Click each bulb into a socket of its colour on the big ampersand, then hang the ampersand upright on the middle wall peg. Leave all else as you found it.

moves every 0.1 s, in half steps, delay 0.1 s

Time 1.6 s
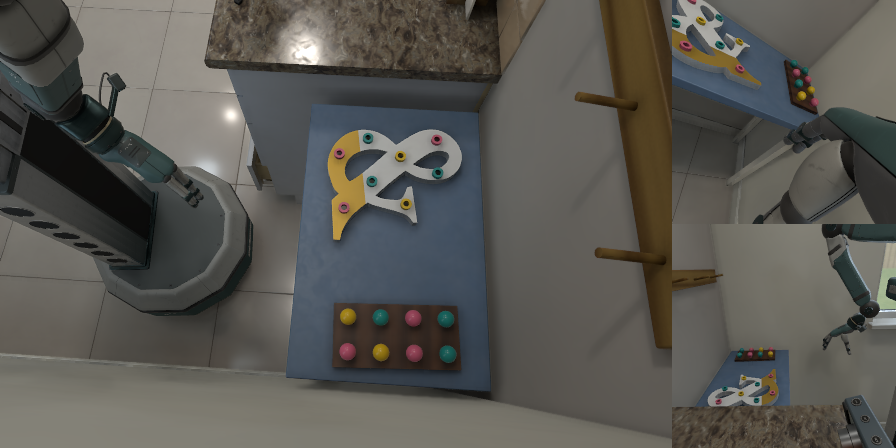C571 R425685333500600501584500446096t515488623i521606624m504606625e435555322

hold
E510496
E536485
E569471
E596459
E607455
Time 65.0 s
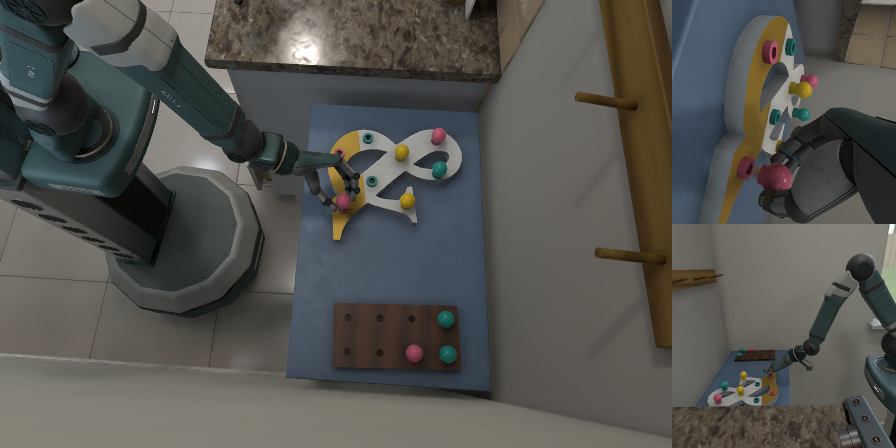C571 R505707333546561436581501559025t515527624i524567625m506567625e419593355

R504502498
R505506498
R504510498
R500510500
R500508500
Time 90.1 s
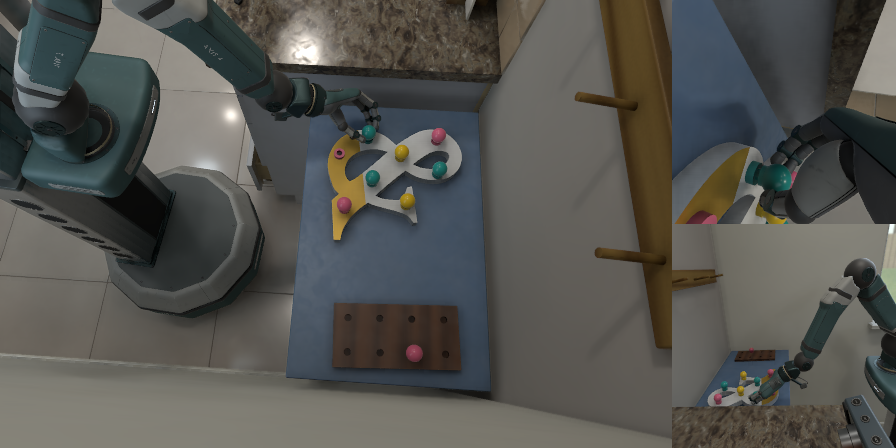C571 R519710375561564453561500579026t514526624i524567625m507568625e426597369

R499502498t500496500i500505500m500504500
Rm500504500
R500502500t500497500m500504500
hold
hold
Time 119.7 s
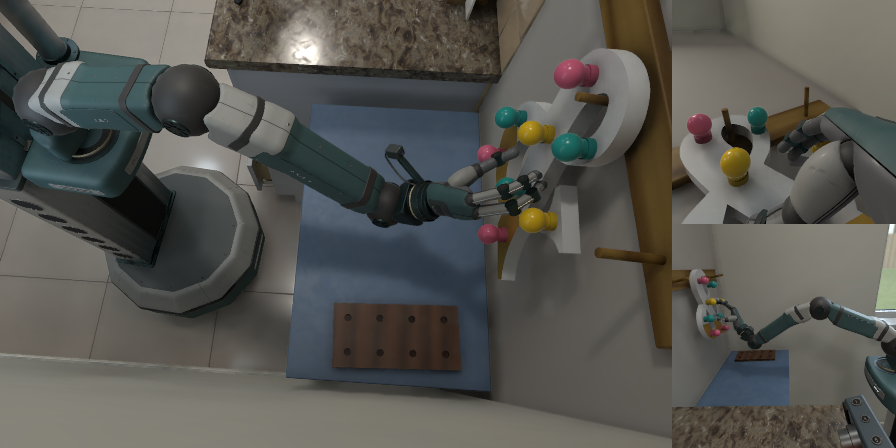C571 R563634315584457534501439421071t515504624i523589625m506590625e449629340

R412484505506504517500
R414482504506504517500
R434484504504502514500
R462492504502502510500
hold
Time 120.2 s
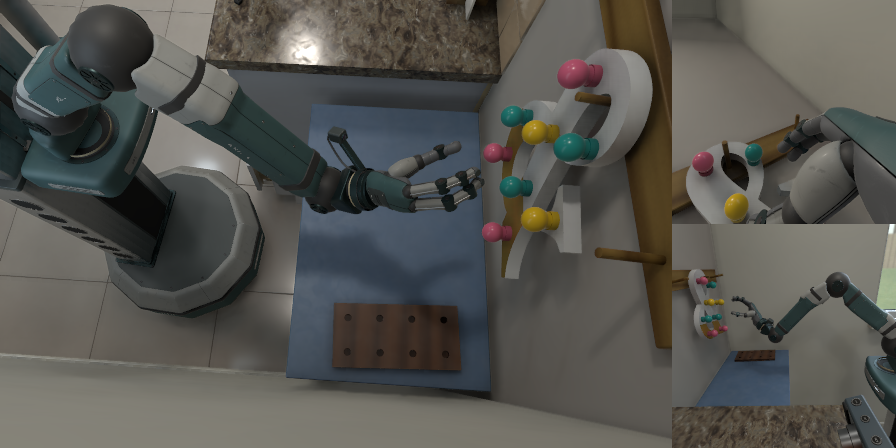C571 R543630316590467530506443418071t515504624i523589625m506590625e433607343

R498500501
hold
hold
hold
hold
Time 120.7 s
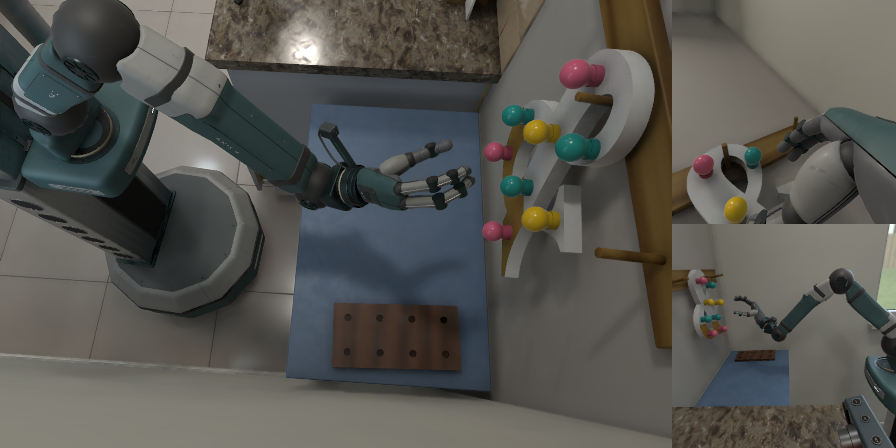C571 R541630316591469529507443418071t515504624i523589625m506590625e431605344

R504500500
hold
hold
hold
hold
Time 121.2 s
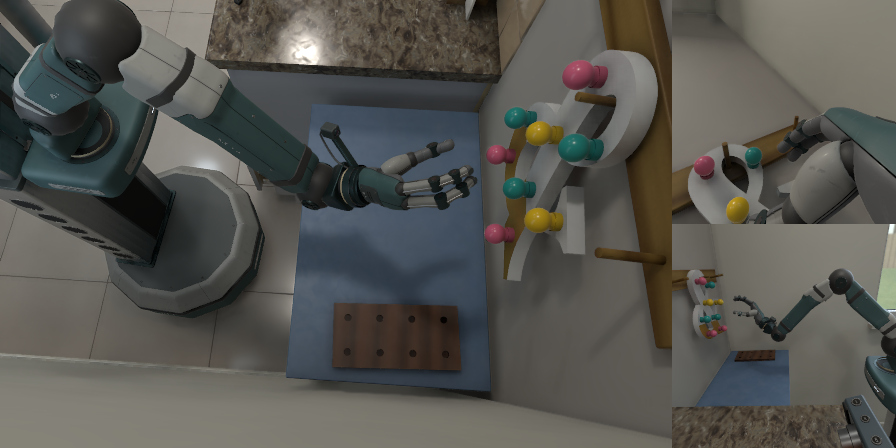C571 R541630316591469529507443418071t515504624i523589625m506590625e432605344

hold
hold
hold
hold
hold
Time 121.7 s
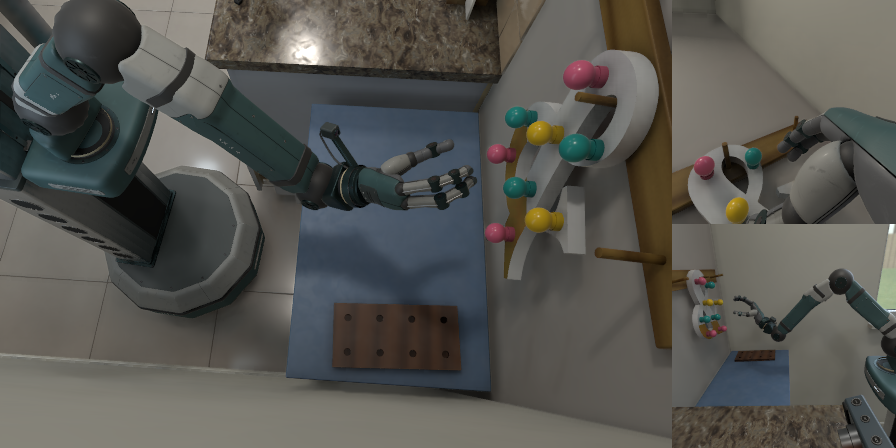C571 R541630316591469529507443418071t515504624i523589625m506590625e432605344

hold
hold
hold
hold
hold
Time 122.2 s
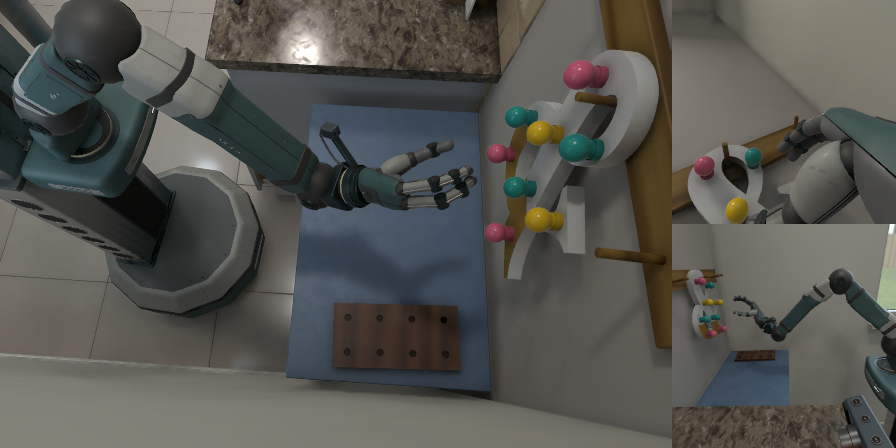C571 R541630316591469529507443418071t515504624i523589625m506590625e432605344

hold
hold
hold
hold
hold
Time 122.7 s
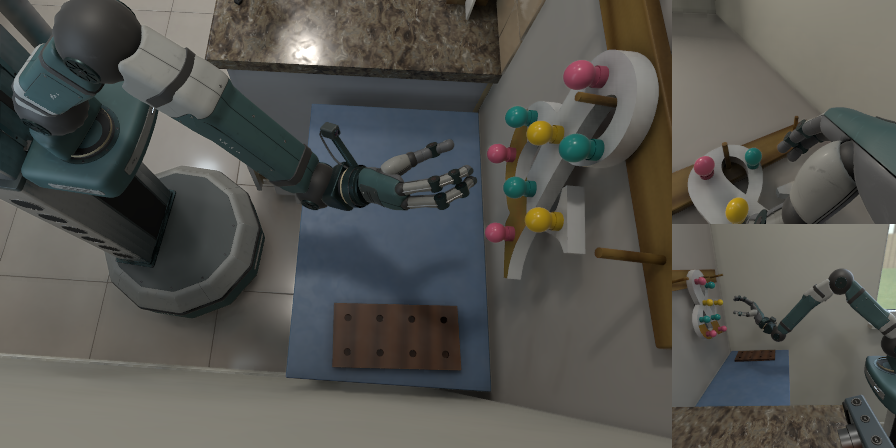C571 R541630316591469529507443418071t515504624i523589625m506590625e432605344

done
